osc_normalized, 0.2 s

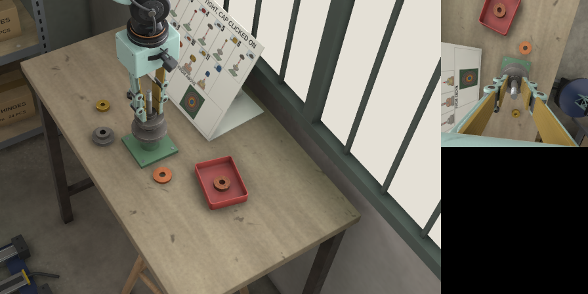R 833 -259 153, 0 0 -100, -100 -7 0, 34. Camera 309 -1225 1379, 39 49 -78, 84 -54 7

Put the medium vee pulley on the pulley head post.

[0.003, -0.001, -0.010, -0.001, -0.003, 0.001, 0.42]
